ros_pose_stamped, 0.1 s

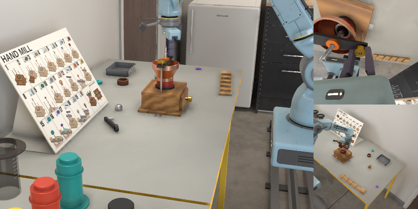R 566 -71 946, 0 0 -100, 46 -89 0, 24. Base. Camera 230 1432 1312, 23 -91 -35, -97 -25 2
pose: {position: {x: 0.5656, y: -0.0712, z: 0.9459}, orientation: {x: -0.972, y: -0.235, z: 0.001, w: 0.000}}
gripper: {position: 0.0242}
base: {forward: 0.0000, left: 0.0000, turn_left: 0.000}

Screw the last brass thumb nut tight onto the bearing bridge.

pose: {position: {x: 0.5663, y: -0.0720, z: 0.9469}, orientation: {x: -0.973, y: -0.231, z: 0.001, w: 0.000}}
gripper: {position: 0.0353}
base: {forward: 0.0000, left: -0.0002, turn_left: 0.000}
